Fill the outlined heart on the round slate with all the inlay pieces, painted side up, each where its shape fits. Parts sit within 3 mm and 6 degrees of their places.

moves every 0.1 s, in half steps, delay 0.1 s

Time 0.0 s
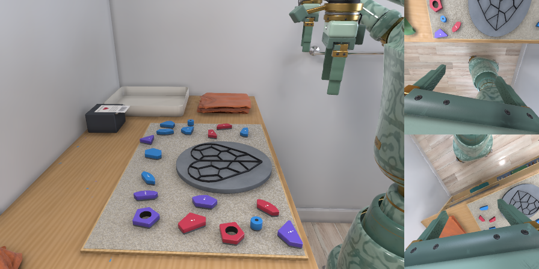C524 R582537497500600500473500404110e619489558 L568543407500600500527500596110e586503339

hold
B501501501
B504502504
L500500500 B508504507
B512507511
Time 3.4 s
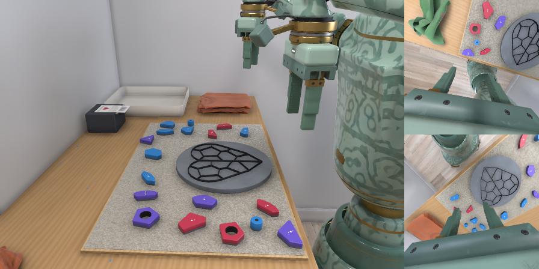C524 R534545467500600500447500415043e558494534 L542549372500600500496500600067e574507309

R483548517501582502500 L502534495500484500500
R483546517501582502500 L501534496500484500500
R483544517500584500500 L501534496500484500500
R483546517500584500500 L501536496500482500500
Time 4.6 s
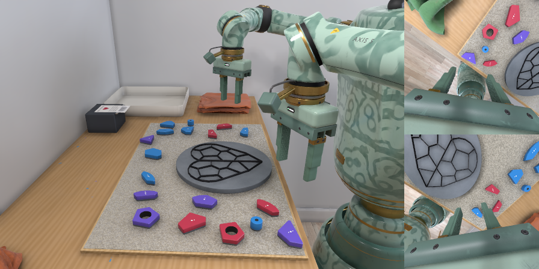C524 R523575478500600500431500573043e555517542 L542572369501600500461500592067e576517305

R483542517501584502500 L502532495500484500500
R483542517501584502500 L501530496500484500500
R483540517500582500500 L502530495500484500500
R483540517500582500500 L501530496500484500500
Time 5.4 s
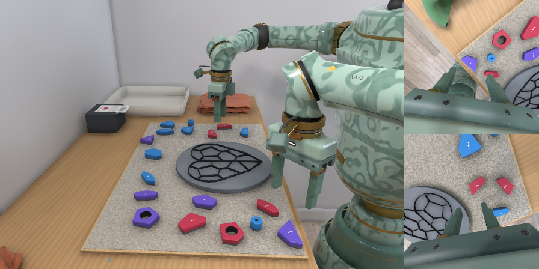C524 R515593485500600500544500590043e556532544 L542585367501600500440500580067e577522304

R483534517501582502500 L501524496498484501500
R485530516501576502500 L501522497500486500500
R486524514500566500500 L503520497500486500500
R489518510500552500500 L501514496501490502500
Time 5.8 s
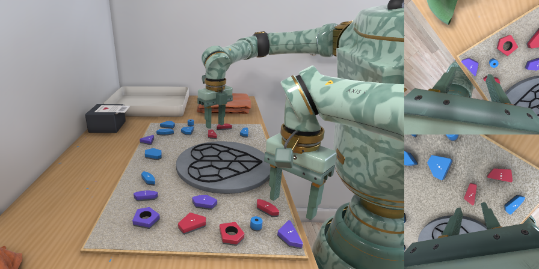C524 R511600488500600500586500551043e557539544 L542591366501600500432501573067e577524304

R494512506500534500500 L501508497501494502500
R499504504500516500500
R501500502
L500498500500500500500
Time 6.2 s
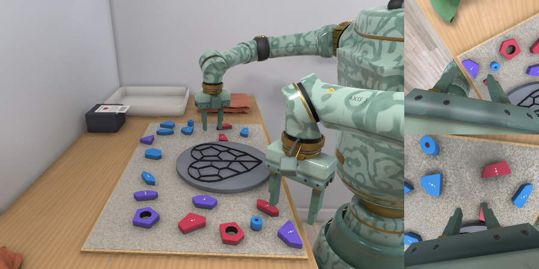C524 R509603490500600500597500525043e557542544 L543593366500600500428500569067e577525304

R500500500500500500500
R505498496
R520490480
R537484461500502500500
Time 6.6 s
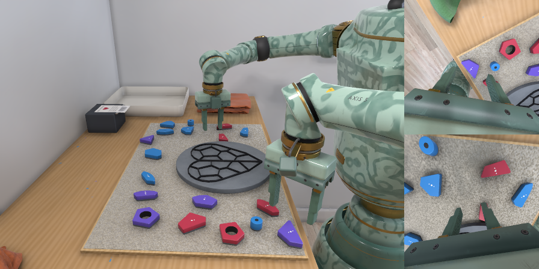C524 R510603489500600500597500525043e557543544 L542593366500600500428500569067e577525304

R542494457
R536510464
R522514479500502500500
hold
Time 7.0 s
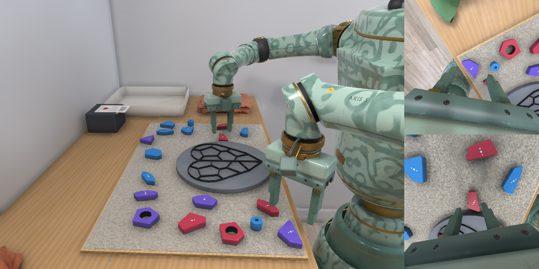C524 R518603481500600500597500524043e556544542 L543593366500600500428500569067e577525304

hold
R500498500
R500502500
R500514500
R500528500500498500500
R502528499
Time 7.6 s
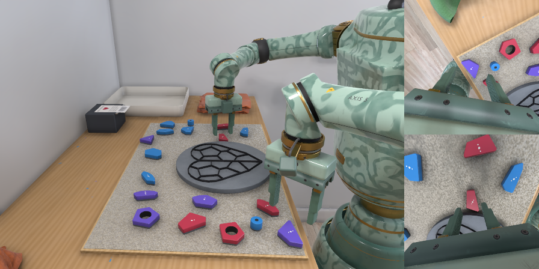C524 R518604481500600500597500523043e556545542 L543593366500600500428500569067e577525304

R502520499
hold
hold
R500500500
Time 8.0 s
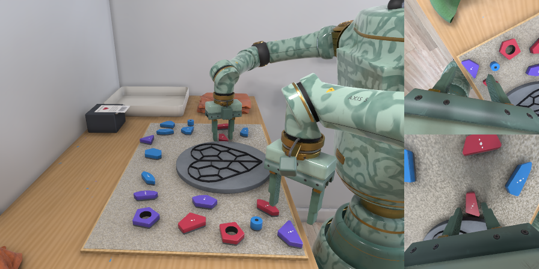C524 R518609481500600500597500524043e556547541 L543593366500600500428500569067e577525304

hold
R500500500500500500460
R502498499500500500460
R503498501500500500465
hold
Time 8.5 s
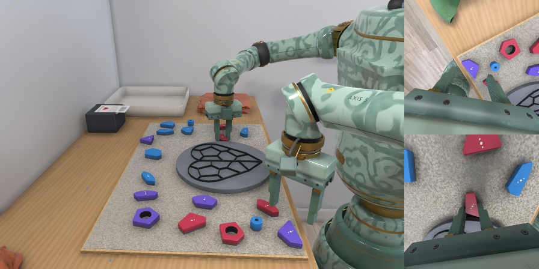C524 R518609481500600500597500524027e556547541 L542593366500600500428500569067e577525304

R500494500
R500472500 L503504501
R502446495500498500500 L503512501
R509432478500486500500 L504518501
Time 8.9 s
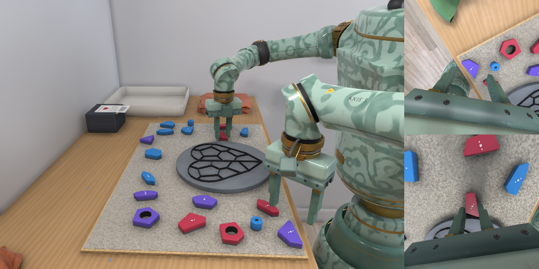C524 R518605481500600500597500524027e556546541 L543593366500600500428500569067e577525304

R516434456500470500500 L506524500
R524450430500452500500 L506526500
R530472413500440500500 L506526500
R533498403500434500500 L506522500
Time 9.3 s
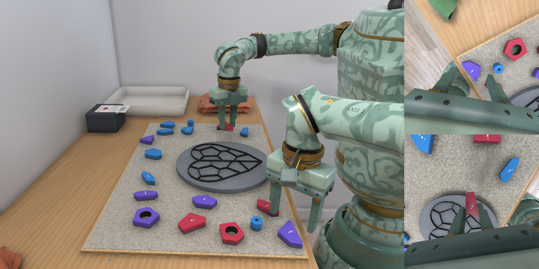C524 R521594470499600500588500548027e552539537 L544599366500600500428501569067e577527304

R533516408500436500500 L504518501500502500500
R525524427500450500500 L504512501
R517522452500468500500 L503508501
R508512476498484501500
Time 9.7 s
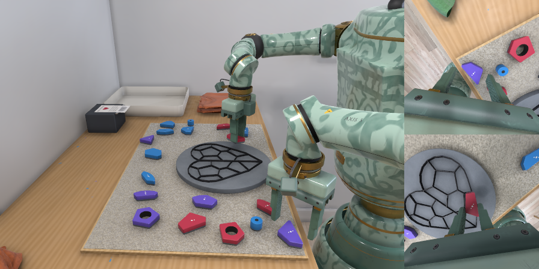C524 R527597453500600501561499579027e545538523 L544602366501600500428501570067e576528304

R504504492
hold
hold
R501518502500498500500 L503516501
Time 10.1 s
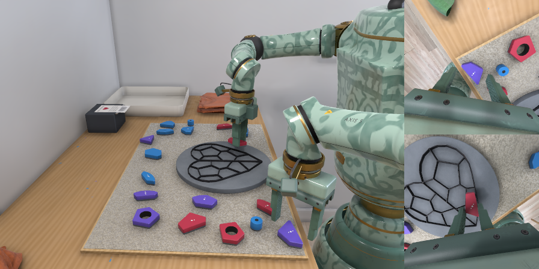C524 R528598451499600500558500582027e544539521 L544603366501600500428501570067e576528304

R503534501 L503530501
R503534501499498498500 L503530501
R500522500 L500520500
R500510500
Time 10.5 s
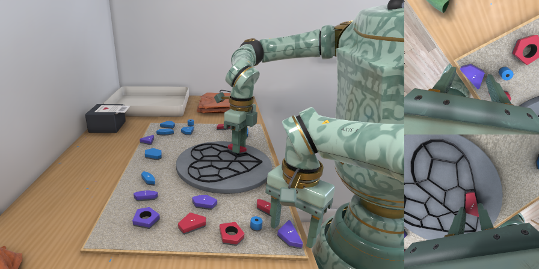C524 R528604451500600500557500582027e544543521 L545608366501600500428501570067e575530305

hold
hold
hold
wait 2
R500498500500500500510 L502500499500498500460
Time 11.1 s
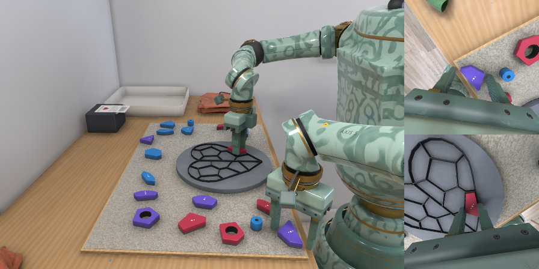C524 R528605451500600500557500582027e545543521 L545608366500600500428501570067e575531305

R500498500500500500507 L502500499500498500460
L503500501500500500460
L501500502500500500490
R503484501 L501486502500500500490
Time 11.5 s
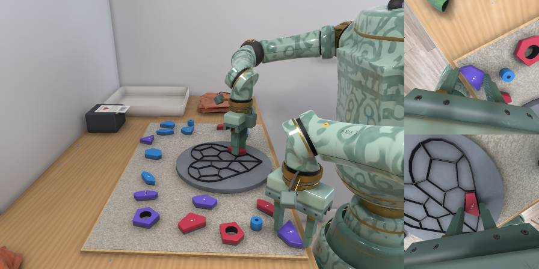C524 R528605451500600500557500582034e545543521 L545608366500600500428501569052e575531305

R503460501 L500460500500500500490
R503442508501504502500 L500438511500508500500
R506442517500514500500 L496432531500520500500e478466510
R507460531500526500508 L491442557500536500500e446464532
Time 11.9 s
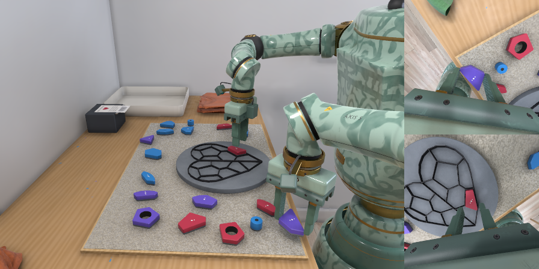C524 R528596452499600500558500581034e544539522 L544599368500600500431500572052e576528304

R511482547502536499500 L485462582499552498500e417468553
R513496555502542499500 L481480600499564498500
R515502559500546500500 L482492609500570500500
R514500563500548500500 L480498611503572501500
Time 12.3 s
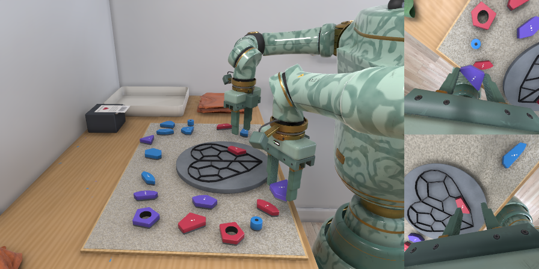C524 R530592462500600500578500562042e547537530 L541593385501600499464501593052e560522315

R516500562500548500500 L480500611503572501500
R515500560500548500500 L478500612502574499500
R513502561500550500500 L479498614502574499500
R514508563501550497500 L479500614502572499500
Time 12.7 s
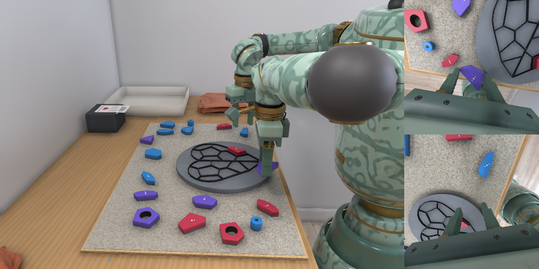C524 R533593475500600500595500531042e555540542 L537593409501600499516501599052e542522336

R516518562501548497500 L479502614501574502500
R515530559500546500500 L479508607503570501500
R513538553500542500500 L482516598503564501500
R511536543500534500500 L486524579503552501500
